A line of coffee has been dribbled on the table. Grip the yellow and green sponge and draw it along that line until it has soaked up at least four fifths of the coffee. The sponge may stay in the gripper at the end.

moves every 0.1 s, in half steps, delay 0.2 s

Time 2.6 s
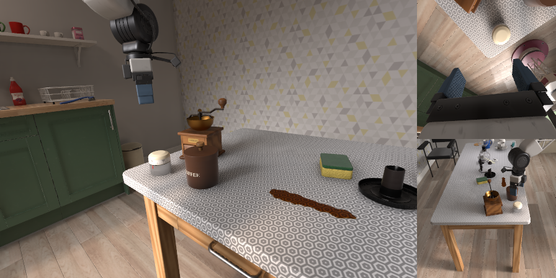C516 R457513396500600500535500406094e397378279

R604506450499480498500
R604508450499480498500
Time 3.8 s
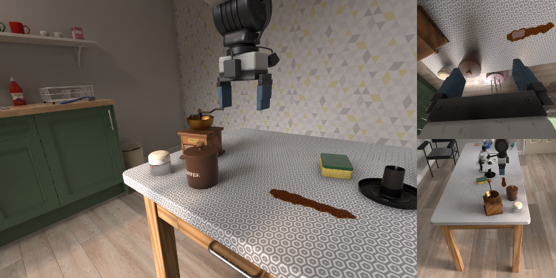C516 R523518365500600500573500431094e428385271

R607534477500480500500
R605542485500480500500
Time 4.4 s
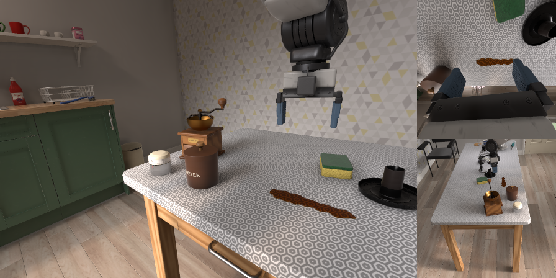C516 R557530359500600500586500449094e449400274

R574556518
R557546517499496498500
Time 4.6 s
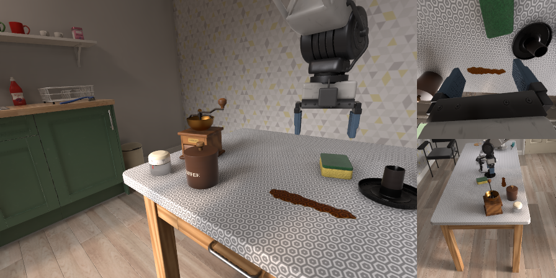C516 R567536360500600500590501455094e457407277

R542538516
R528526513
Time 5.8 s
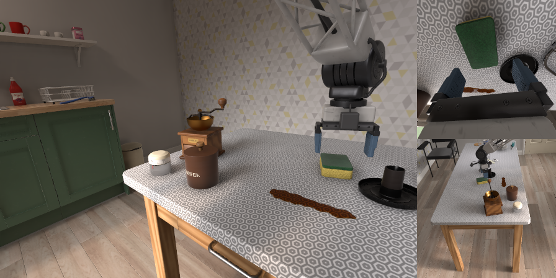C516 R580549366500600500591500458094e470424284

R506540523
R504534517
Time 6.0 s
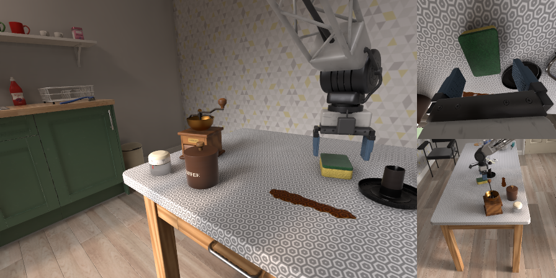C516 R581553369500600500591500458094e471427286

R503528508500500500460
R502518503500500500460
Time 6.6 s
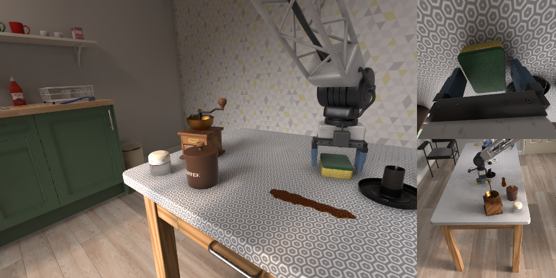C516 R582561372500600501591500458081e474434289

hold
hold
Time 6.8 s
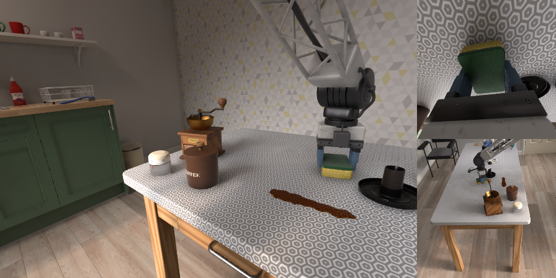C516 R582561372500600501591500458055e474434289

hold
R500492500
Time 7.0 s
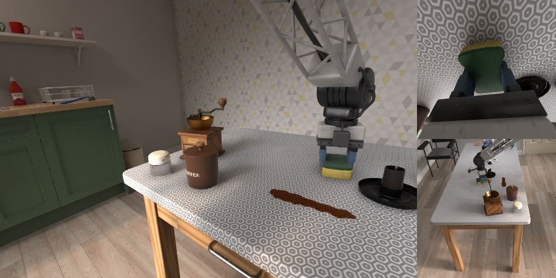C516 R582561372500600501591500458049e474434289

R498478497
R489458495500504500500
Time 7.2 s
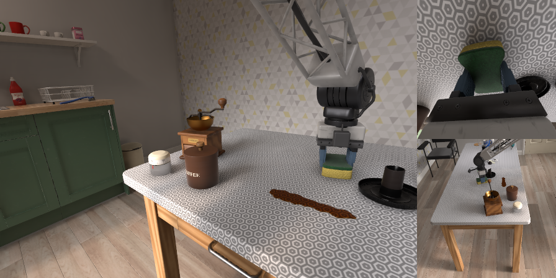C516 R582561372500600501591500458049e474434289

R476446489500508500500
R451446477500512500500
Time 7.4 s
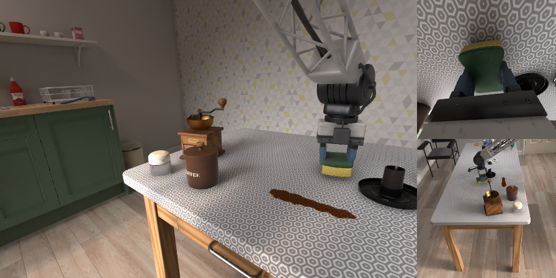C516 R581558372500600501591501458049e473433289

R428458464500514500500
R415474458500514500500
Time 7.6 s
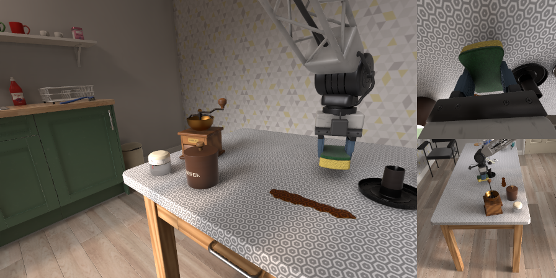C516 R578552370500600501589500455049e470428287

R408488456498516501500
R404498453498516501500
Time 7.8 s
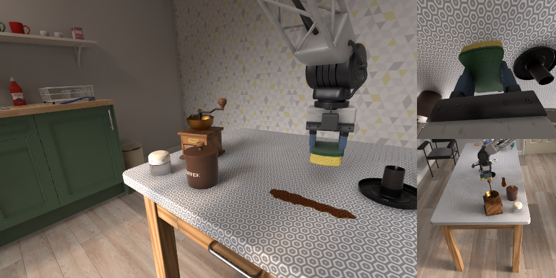C516 R570548366500600501587500450049e465420284

R405498455500516500500
R408510456500514500500e453444476
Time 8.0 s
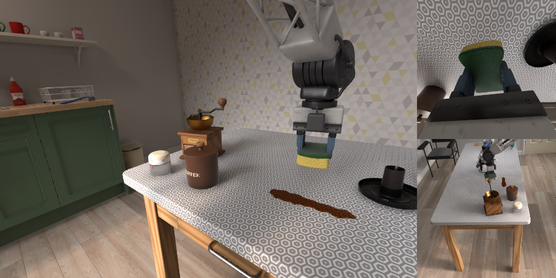C516 R560547361500600500583500445049e459413281

R415522458498514501500
R431540464498516501500
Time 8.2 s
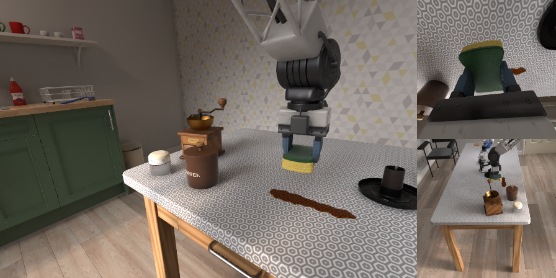C516 R550547356500600501580500440049e453406278

R450550476498514501500
R472548487498510501500
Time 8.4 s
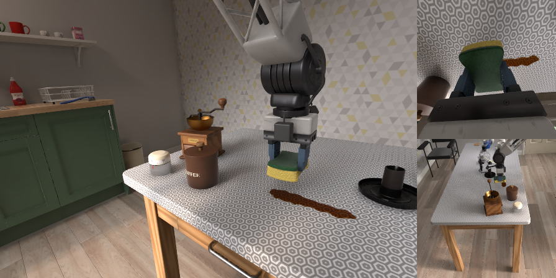C516 R541550352500600500577500436049e449401276

R487542494500506500500
R496530498
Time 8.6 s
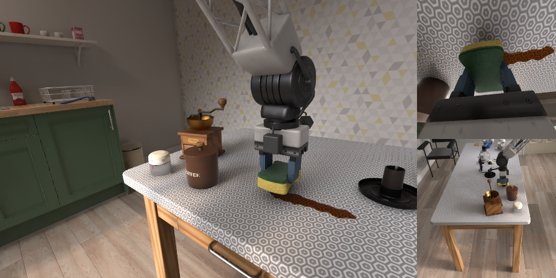C516 R537556350500600500574500432049e447401276

R497520499
hold
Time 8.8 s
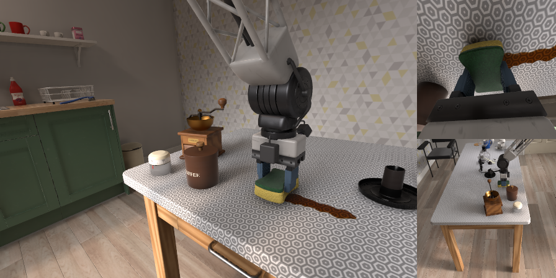C516 R536560349500600500572500431049e448402276

R500506500
hold
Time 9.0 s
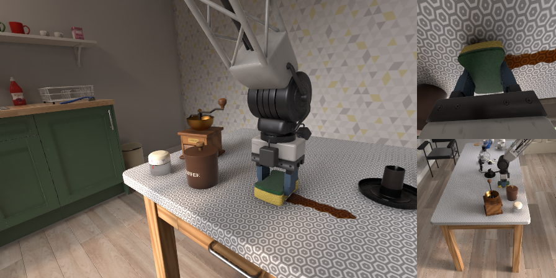C516 R536561350500600500572500431049e449403277

hold
R504504495
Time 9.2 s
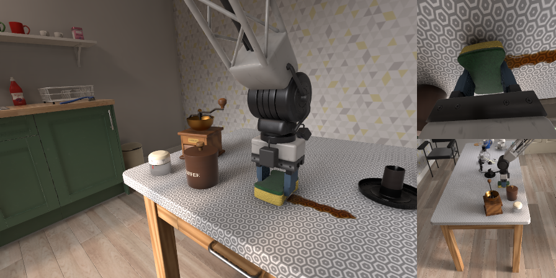C516 R536561350500600500572500431049e449403277

R511504491
R518504483
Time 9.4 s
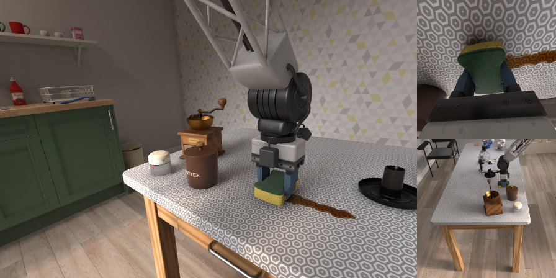C516 R536561349500600500572500431049e449403277

R522502478
R525502476
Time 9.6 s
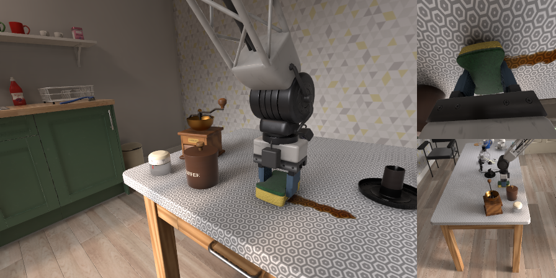C516 R537561348500600500572500431049e449403277

R525502476
R525502476
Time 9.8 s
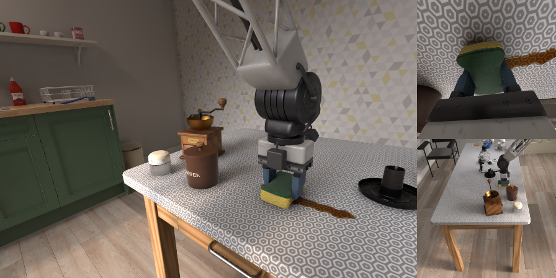C516 R539561346500600500572500431049e450403276

R527502475
R527502475
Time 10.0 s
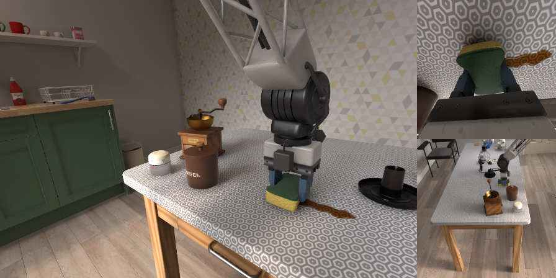C516 R542561344500600500572500431049e452404274

R527502475
R526502478
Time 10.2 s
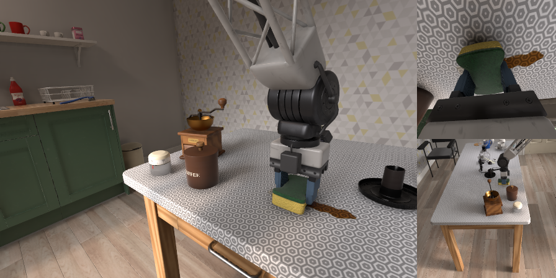C516 R545561341500600500572500431049e454404273

R526502478
R525502476
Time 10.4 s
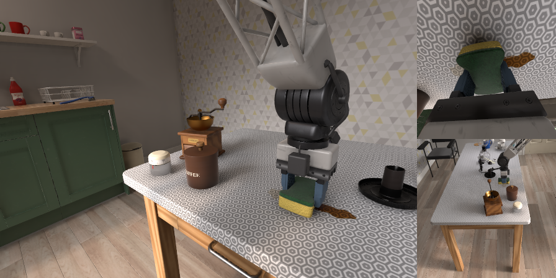C516 R547561339500600500572500431049e454404272

R527504475
R527504475
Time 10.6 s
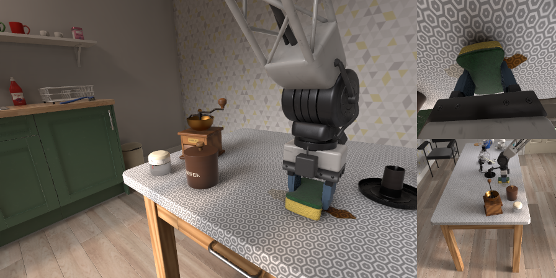C516 R549561337500600500572500431049e455405271

R525502476
R525502476
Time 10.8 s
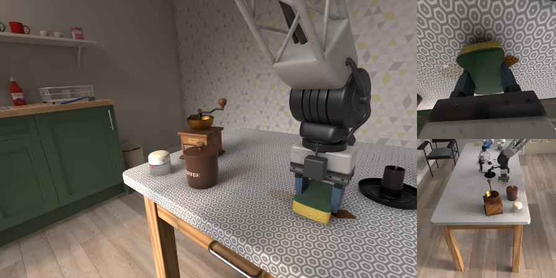C516 R552561334500600500572500431049e457405270

R525504476
R525504476
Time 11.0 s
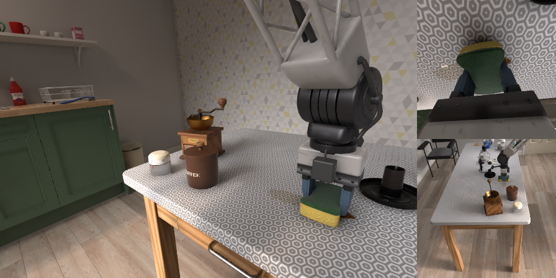C516 R554561332500600500572500431049e458405268

R525502476
R520502479
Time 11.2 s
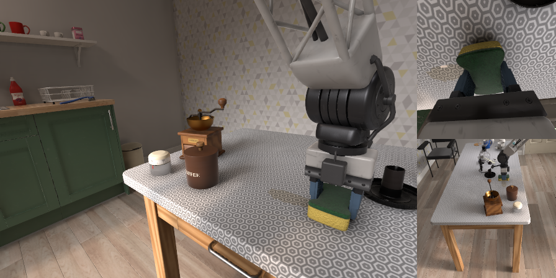C516 R557561330500600500572500431049e459406267

R516502484
hold
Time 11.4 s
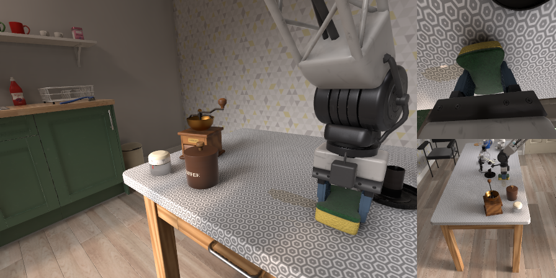C516 R559561327500600500572500431049e461406266

hold
hold
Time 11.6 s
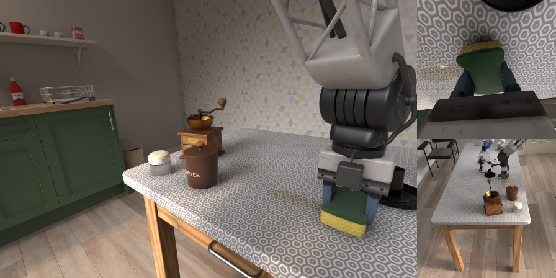C516 R560561326500600500572500431049e461406265

R502492499
R502480499
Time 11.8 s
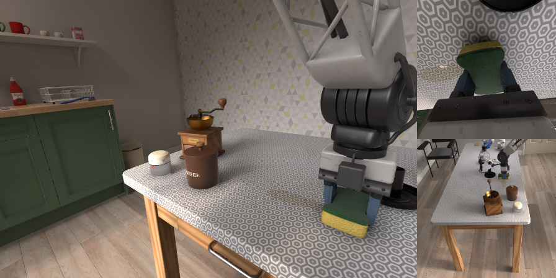C516 R560561326500600500572500431049e461406265

R502458499
R500440500
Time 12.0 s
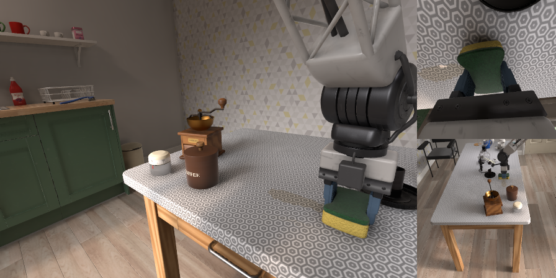C516 R560560326500600500572500431049e461406265

R500428500
R500432500
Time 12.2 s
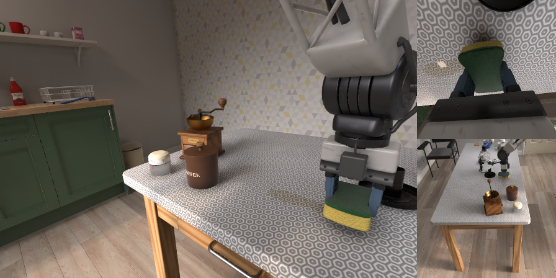C516 R560555326500600500572500431049e460404264

R503448501
R500468500
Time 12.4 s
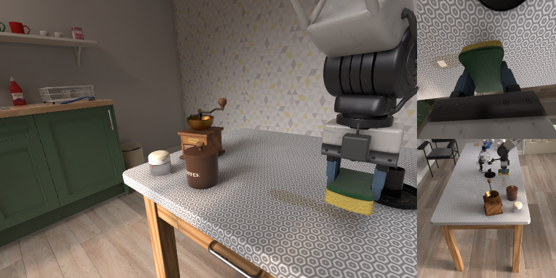C516 R560548326500600500572500431049e457401262

R500484500
hold
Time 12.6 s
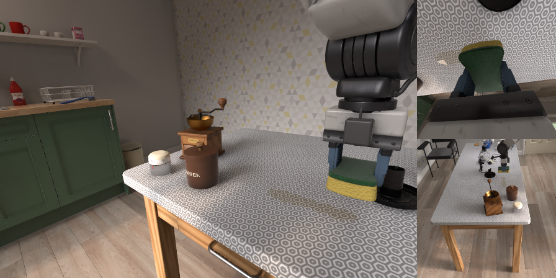C516 R561543326500600500572500431049e455398261

R500500500
hold
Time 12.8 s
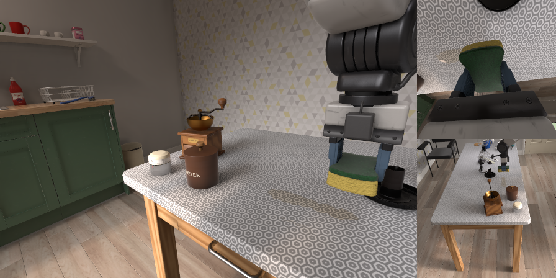C516 R560542326500600500572500431049e454397261

hold
hold
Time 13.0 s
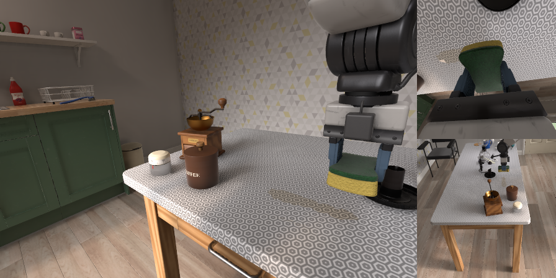C516 R560542326500600500572500431049e454397261

hold
hold
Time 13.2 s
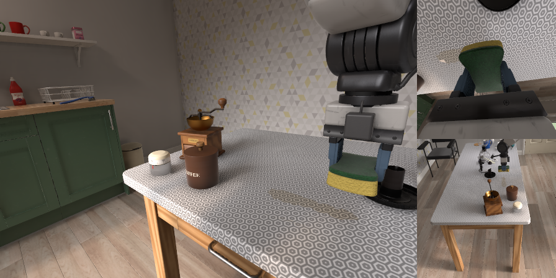C516 R560542326500600500572500431049e454397261

hold
hold
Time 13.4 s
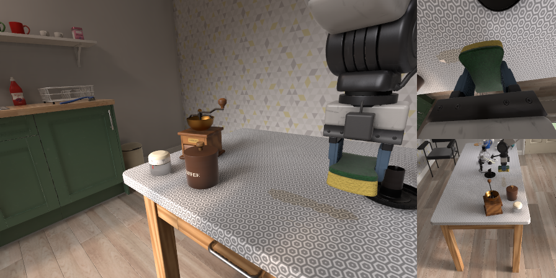C516 R560542326500600500572500431049e454397261

hold
hold
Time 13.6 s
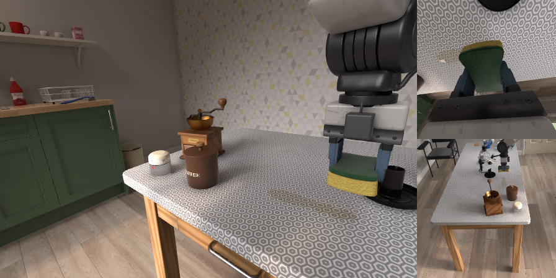C516 R560542326500600500572500431049e454397261

hold
hold
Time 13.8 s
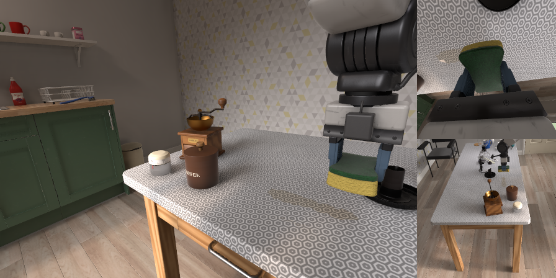C516 R560542326500600500572500431049e454397261

hold
hold
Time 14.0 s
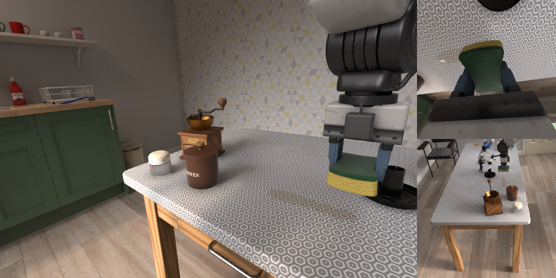C516 R560542326500600500572500431049e454397261

hold
hold
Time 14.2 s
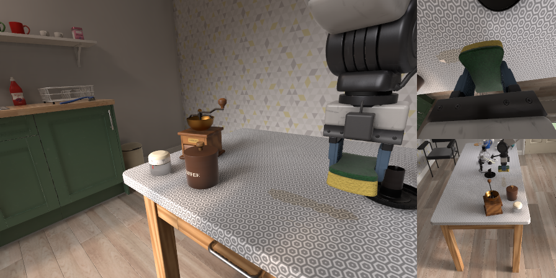C516 R560542326500600500572500431049e454397261

done
